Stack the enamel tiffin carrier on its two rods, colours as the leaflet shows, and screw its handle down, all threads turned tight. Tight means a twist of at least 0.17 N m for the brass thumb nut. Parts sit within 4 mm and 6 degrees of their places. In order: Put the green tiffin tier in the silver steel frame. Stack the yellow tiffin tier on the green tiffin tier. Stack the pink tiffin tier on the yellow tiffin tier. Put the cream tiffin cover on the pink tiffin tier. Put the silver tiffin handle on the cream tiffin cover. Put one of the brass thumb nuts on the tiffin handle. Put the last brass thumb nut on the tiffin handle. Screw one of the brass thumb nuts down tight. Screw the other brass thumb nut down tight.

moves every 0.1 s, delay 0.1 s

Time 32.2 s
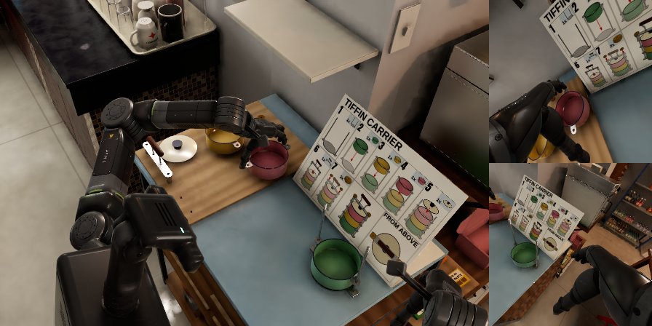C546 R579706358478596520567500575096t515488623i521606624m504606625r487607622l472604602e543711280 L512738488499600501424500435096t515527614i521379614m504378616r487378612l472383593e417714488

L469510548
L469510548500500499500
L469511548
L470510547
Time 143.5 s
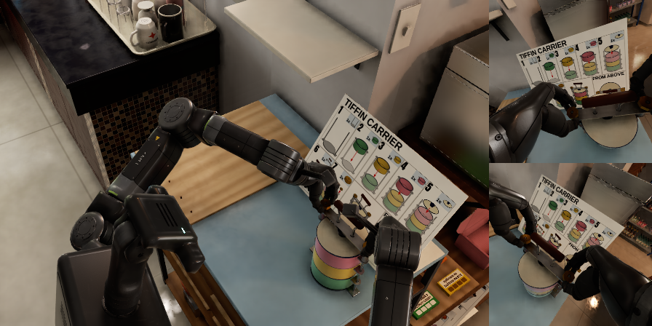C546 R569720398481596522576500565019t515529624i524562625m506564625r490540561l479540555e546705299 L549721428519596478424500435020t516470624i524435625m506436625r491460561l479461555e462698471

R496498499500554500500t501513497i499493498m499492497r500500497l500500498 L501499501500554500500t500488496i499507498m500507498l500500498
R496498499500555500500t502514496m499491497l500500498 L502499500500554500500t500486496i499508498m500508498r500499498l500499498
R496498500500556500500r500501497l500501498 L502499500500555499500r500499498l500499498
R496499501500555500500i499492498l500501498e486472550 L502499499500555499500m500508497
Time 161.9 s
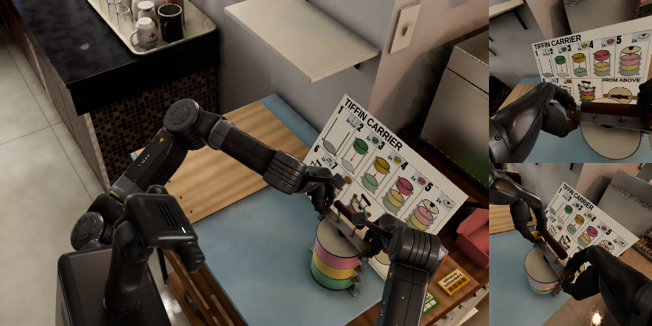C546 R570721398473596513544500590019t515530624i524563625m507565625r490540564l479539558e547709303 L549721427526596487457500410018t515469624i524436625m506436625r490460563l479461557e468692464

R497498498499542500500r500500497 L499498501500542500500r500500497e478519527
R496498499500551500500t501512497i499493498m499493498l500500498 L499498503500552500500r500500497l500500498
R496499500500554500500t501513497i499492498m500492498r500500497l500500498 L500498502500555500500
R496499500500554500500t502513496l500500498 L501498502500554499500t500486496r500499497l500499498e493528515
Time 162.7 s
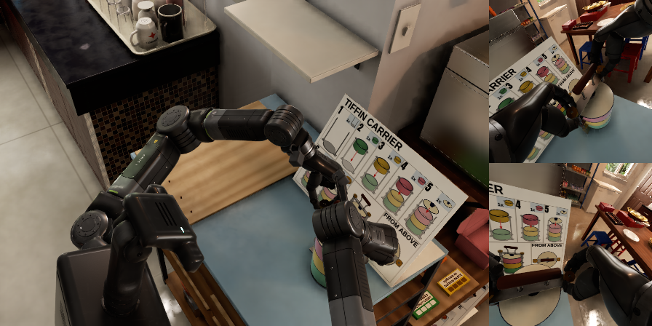C546 R569721398506595529598500481018t514530624i524561625m506565625r490541558l478541552e540691314 L549721428494596472402499519019t517470624i524436625m506437625r490459557l479460552e465710474

R497498501500522500500e492491525 L500498498499522499500
R497498500500506500500 L498498498500507500500t497487496i499509497m501505498
Rt504513496i499494498r499502499 Lt496485495r500499499l500499500
hold
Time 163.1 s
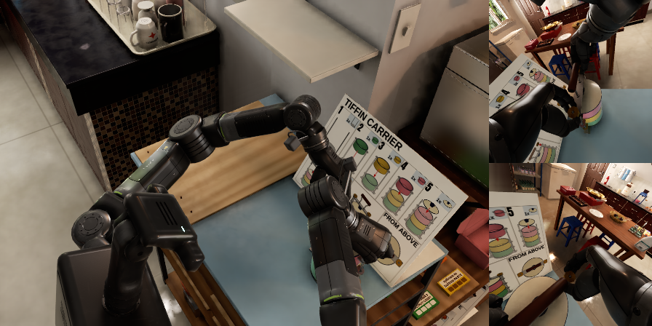C546 R569721398514596526589499454018t513530623i524561625m506565625r490542556l478542551e538688319 L549721428487596474411500546019t519470624i524436625m505438625r490458557l479459551e468711472

Lr500498499
Rt503511497i499495498m500493497 Lt496488497i498508498m501504499r500499499
Rt501504499i500498499m500497499 Lt499496499i499503500m500502500r500501500
R499498500t500499500i500501500m500501500r500499500e498497502 L499498498t500501500i500499500m500499500
R499498500500501501500i500501500m500501500e496493502 L499498498500501500500t501501500e501497499
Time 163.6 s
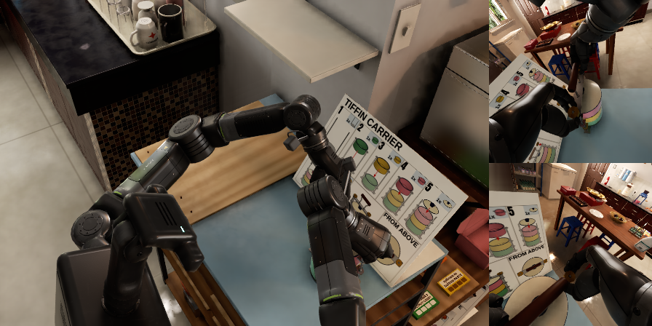C546 R569721398514596526589499454019t514530623i524562625m506566625r490543556l478542551e538687319 L549721428487596474411500546019t518471624i525435626m505438625r490458556l478458551e468711472

R499498500500499501500t500498500i500502500m500502500e496493499 L499498498500499500500t501502500i500498500m500498500
R499499499500482500500t500497500i500502500m500502500 L498498499500482500500t500502500i500497500m500497500
R500500498500461500500t500495500i500505500m500504500r500500501l500500501 L496499499500461501500t500504500i500495500m500494500r500500501l500501501
R501500496500449500500t501496500i500506500m500503499r500499504l500499504e517527455 L495500499500449500500t498504500m501495500r500500503l500502503
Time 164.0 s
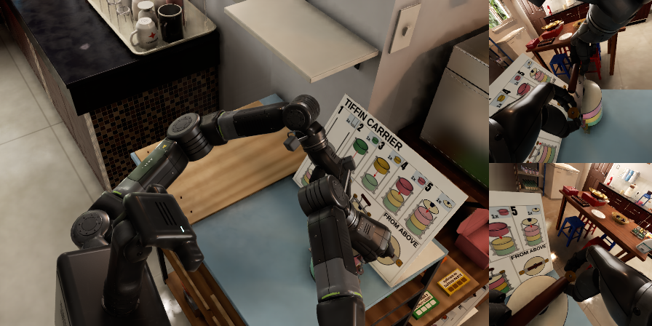C546 R569720399509596527595500468024t513527624i524564625m506569626r490542556l478542551e538687312 L549721428491596472405500532025t518473624i525432626m505435625r490458556l478458551e463709474

R502499497501447500500r500499503l501497504e515531458 L496499498500447500500t498503500i499498500m501496500r500501503l500501502
R503499498501447500500t501499501m500500499r500499506l500499504 L497499498500448500500t498501500r500501507l501501505
R503499499501448500500t501499501m500499500l500500502 L497498497500448500500r500501505
R502499499501447500500r500500504l500500502 L497498497500447500500t499500500r500500504l500500503
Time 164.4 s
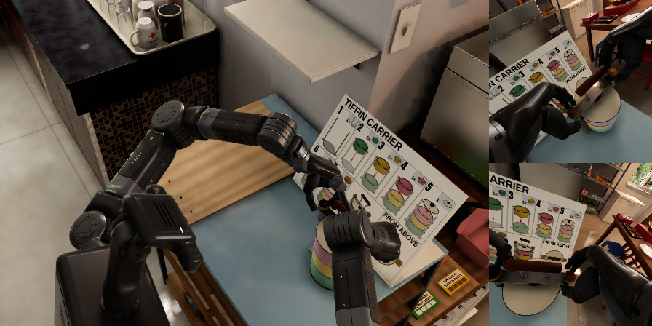C546 R569721398488596526592500540032t514524624i524570625m506571625r490541561l478540555e543699299 L548721428511596473408500461032t516477624i524429626m506430625r490460562l478460555e459700474

R502499499501447500500r500500502l501500502 L497499497500446500500r500500502l500500502e523470470
R501498500501452500500r500500502e509528521 L498499497500451500500r500500502l500500502
R500499501501470500500r500500502l501500502 L498498498501469500500r500500502
R499500500501488500500
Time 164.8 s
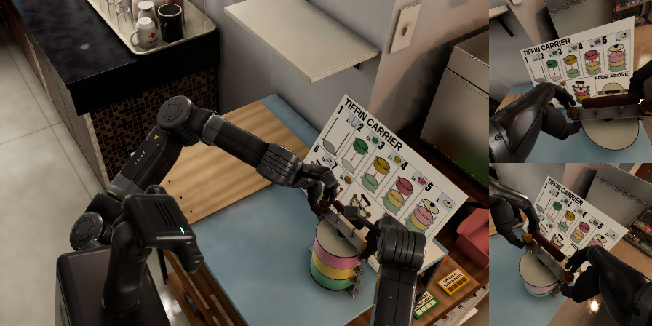C546 R569720398474596514547500588032t515523624i524570625m506570625r490541564l478540557e547708304 L548721427527595486454500411032t515477624i524430626m506430625r490460565l478460558e467690464

Ll500501501
Rl500500501
hold
R499499500l500499501 Ll501500500
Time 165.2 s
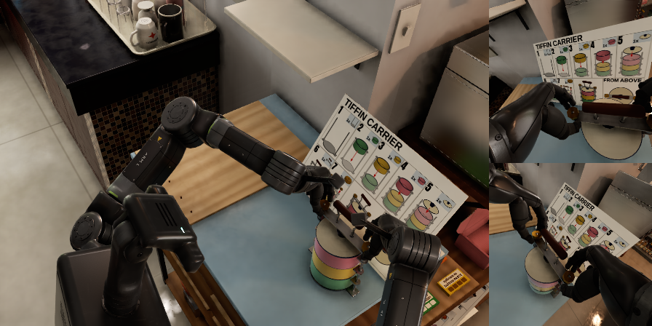C546 R569721398474596513542499591032t515523624i524570625m506570625r490541565l479540559e547709304 L548721427527596488458501409032t515477624i524430626m506430625r490460566l478461560e467690463

hold
R498498500499500500500
hold
hold
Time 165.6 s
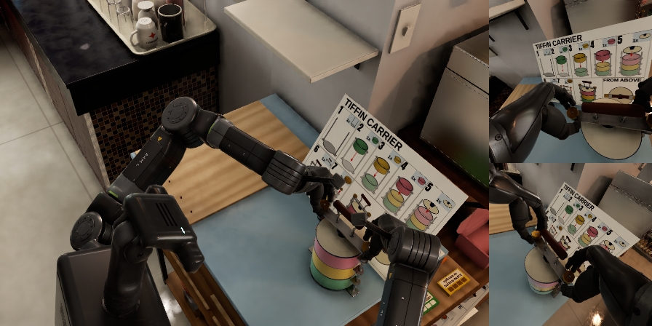C546 R569720398473596512542500591032t515523624i524570625m506570625r490541566l478539560e547708304 L548721427527596488458500409032t515477624i524430626m506430625r490460566l479461560e467690463

hold
Rt500504500i499497500m500497500 Lt500497500i500504500m500502501
Rt500506500i499495500m500496500 Lt500495500i500506500m500504501
Rm500496500 Li500506500m500505500
Rt500505500i500495500m500496500 Lt499496500i500506500m500506500
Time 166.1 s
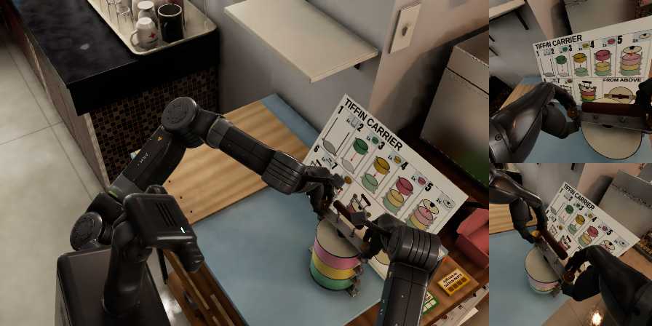C546 R569720398473596512542500591023t515528625i523566625m506567625r490541566l478539560e547708304 L548721427527596488458500409024t516473624i524434626m506433626r490460566l479461560e467690463

Rt500504500i500495500m500496500 Lt499496500i500501500m500506500
Rt500499500i500495500m500500501 Lt500496500m500501500
Rt500502500i500499500m500499500 Lt500497499i499505499m500502499
Rt501508498i500497499m500497499l501501499 Lt501492498i499509498m500504498r500500498l500500498
Rt501514496i499495498m500494497r500500497l501500497 Lt501490497i499510497m500506497r500500497
Ll501500497
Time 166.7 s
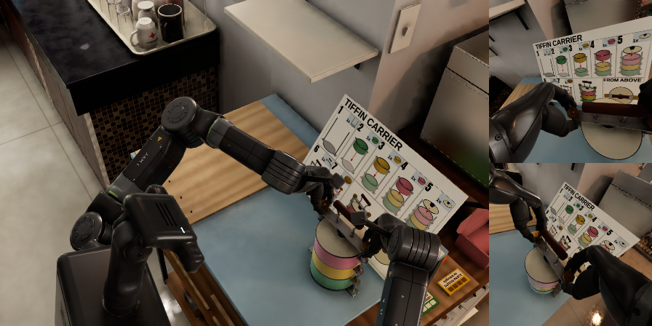C546 R569720398473596512542500591020t515529625i524563626m506565626r490541566l479539559e547708304 L548721427527596488458500409020t515471624i524436626m506436626r490460566l479461559e467690463

R499499500500504500500m500494498r500500497l501500497 L499499500500504500500t501489497m500506498r500500497
R499498499500522500500i499494498r500500497l501501497 L500499500500522500500m500506498r500500497l501499497
R498498499500541500500t501513496 L500499501500541500500t501488497i498508498
R497498499500551499500m499493498r500500497l500500498 L500498503499551500500t501487496i498509498m500507497r500500497l500500498
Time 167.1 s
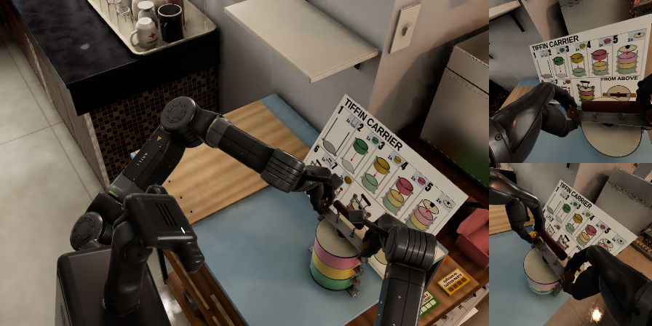C546 R569721398476596517559501581018t515530624i524562625m507565625r490541561l479540555e546706300 L548721427523596483441500419018t515470624i525437625m506436625r490460561l479460555e463694469

R497498499500553499500t502515496i499493498m499492497r500501497l500500498 L501498503500553500500t502485496i498510498m500508497l500500498e483529524
R497499499501554500500t503516496m499491497l500500498 L502499502500554499500i498511497r500499497l500500498
R497498500501554500500r500501497l500501498 L502498501499553499500l500499498
R497498500500553500500 L502498501499553499500t500485495r500499498e513522499
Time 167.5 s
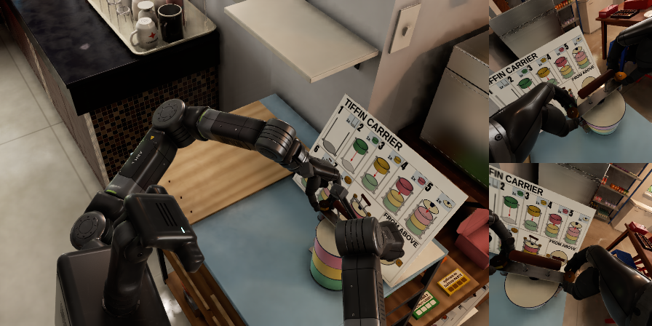C546 R569721398494596529598500520018t515531624i524562625m506565625r490541558l479540553e542696304 L548721428505596472402500480018t516470624i525437626m506437625r490459558l479460553e459705476

R496499500500554500500 L503498500500554500500
R497498500500543500500t502516495r499501499l500501499 L502498499500543499500r499499498l500499499
R498498500500524500500e491489526 L500499499499524499500
hold
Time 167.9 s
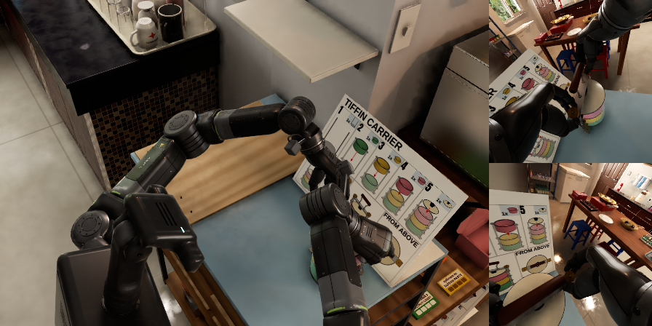C546 R569721398513595527591499458018t514531624i524562625m506565626r490542556l478541551e538688318 L549721428488596474410500543018t518471624i525437626m505438625r490458557l479459551e467710472

L498498498
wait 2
Lt497484495m501505498r500499500
R498498499
R498498498
hold
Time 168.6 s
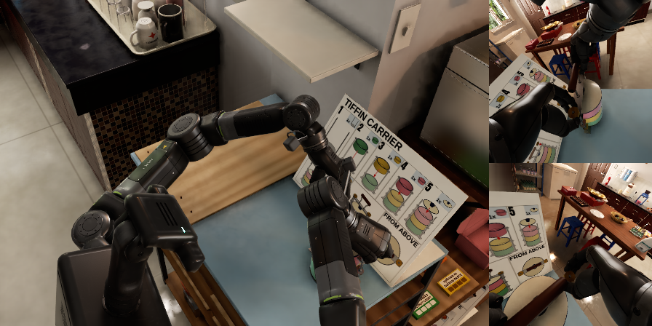C546 R569721398514596526589500455018t514531624i524562625m506565626r489542556l478541551e538688319 L549721428488596474411501545018t518470624i525437626m505438625r490457556l478458551e467710472

Lt496484495
hold
hold
Rt502508498i499496499m500495498 Lt498492498i498505498m500503499
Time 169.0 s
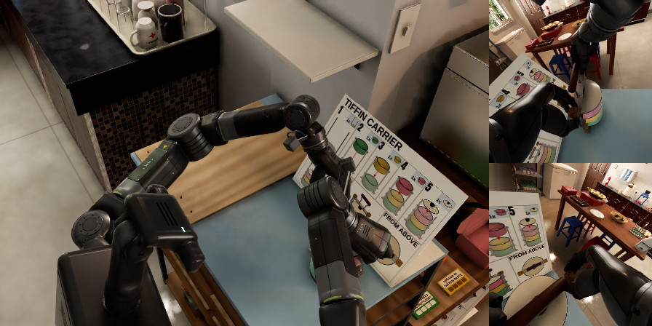C546 R569720398513596526589500455018t514531624i524562625m506565626r489542556l478541551e538688319 L549721428488596474411501545018t517470624i525437626m505438625r490457556l478458551e467710472

R499498499500501500500t500501500i500499500m500499500e498497502 Lt501500500i499500500m500501500
Rt500499500i500501500m500501500e496493502 L498498499500501500500t500501500i500499500m500499500
R499498499500497501500t500499500i500502500m500502500 L498499499500498500500t500502500i500499500m500498500
R499499499500480501500t500498500i500502500m500502500 L498499499500480500500t500502500i500498500m500497500
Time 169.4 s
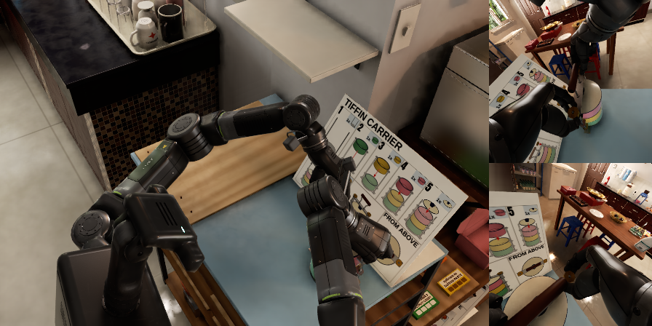C546 R569720398513596526590500456021t514529625i524563626m506567626r489542556l478541551e537686318 L549721428488596474410501544022t518472624i525435626m505436625r490457556l478458551e467710472

R500499498500461500500t500497500i500503500m500503500 L497499499500461501500t500503500i500498500m500497500
R501499497500450500500t500494500i500506500m500506500r500499502l500500502 L496498499500450500500t499505500i499492499m501494500r500501502l500501501e475481511
R501499498501447500500m500504500r500498506l500499503 L496498498500448500500t498504500i499495499r500502506l500502505
R502499499501447500500t501497500m500501500l501498506 L497499497500447500500t498502500i499497499l500501504
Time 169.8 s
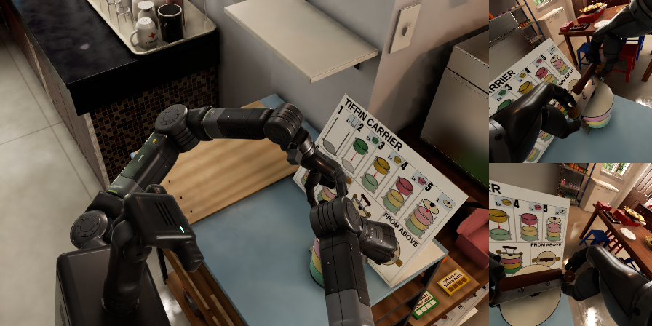C546 R568720398495596528599501515032t514524625i524569626m506572626r490541558l478541553e541693303 L548721428504596472401500485032t517476625i524429626m506431625r490459558l478460553e458704476

R502499499501448500500 L498499497500448500500r500501503l500501503
R502499499501447500500r500500502l500500503 L497499497500447500500i500501500r500500502l500500502e514470478
R502499500501448500500r500500502l500500502 L497499497500447500500r500500502
R501498501501454500500e509528522 L498498497500453500500l501500502
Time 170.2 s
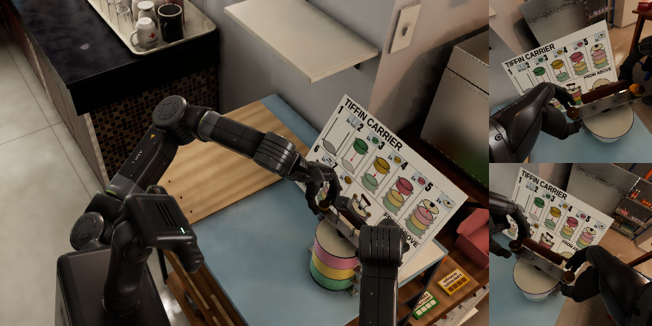C546 R569720397477596518564501577033t515523625i524570626m506571626r490540563l478540557e545704299 L548721427523596481436500423032t515477625i524429625m506430625r490459563l478460556e463692468

R500500501501472500500r500500502 L499499498500472500500r500500502
R499500500501489500500r500500502l501500501 L499499500500489500500r500500502l501500502
Lr500500502
hold
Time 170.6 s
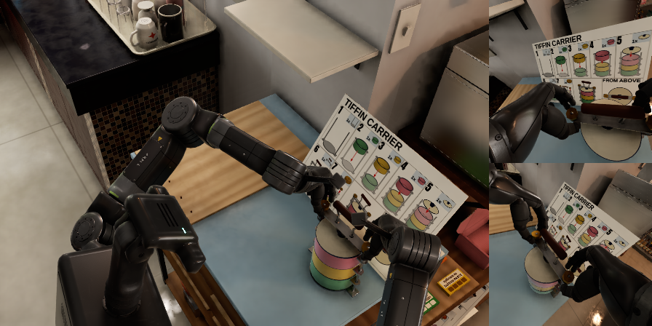C546 R569720398473596513542500591033t515523625i524570626m506571626r490540565l479539559e547709304 L548721427527595488458500409032t515477625i524429625m506430625r490459565l479460559e467689463

Rl500500501 Ll500501501
R500500500
hold
R500500501
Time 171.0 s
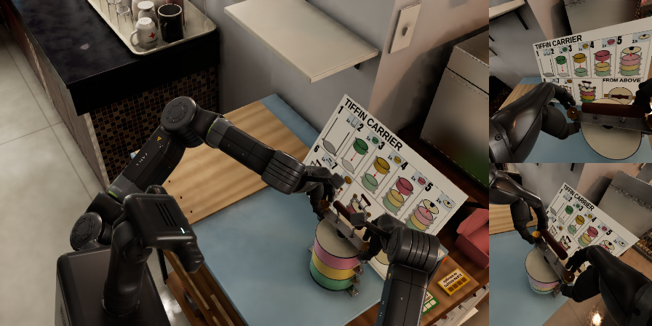C546 R569720397473596513543500590033t515523625i524570626m506571626r490540566l478539560e547709304 L548721427527596488458500409032t515477625i524429625m506430625r490460566l479461560e467689463

R500500500
hold
hold
hold
Rt500504500i500496500m500496500 Lt500497500i500503500m500502500
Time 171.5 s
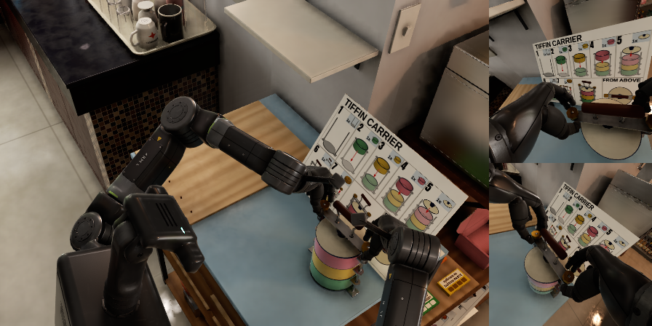C546 R569721398473596513543500590033t515523625i524570626m506571626r490540566l478539560e547709304 L548721427527596488458500409032t515477625i524429625m506430625r490460566l479461560e467689463

Rt500506500i500494500m500494500 Lt500495500i500505500m500504500
Rt500506500i500494500m500494500 Lt500495500i500505500
Rt500506500i500494500m500493500 Lt499495500i500505500m500504500
Rt500500499i500494499m500494499 Lt499495500i500505500m500504500
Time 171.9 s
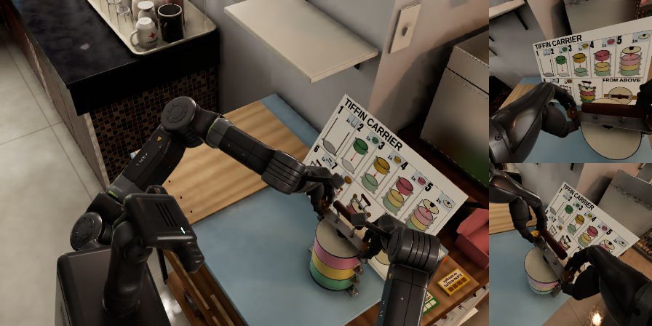C546 R569721398473596513543500590021t515528625i524564626m506565626r490540566l478539560e547709304 L548721427527596488458500409023t515472625i524434626m506433625r490460566l479461560e467689463

Ri500493499m500498499 Li499506500m500504500
Rt500507498i499497499m500496498 Lt500496498i499502499m500501499
Rt501514497i499496499m500494498r500500498l501500498 Lt501490496i499504498m500503498r500500498l501499498
Rt501518496i498495498m500493497r500500497 Lt502484495i499506498m500505498r500500497
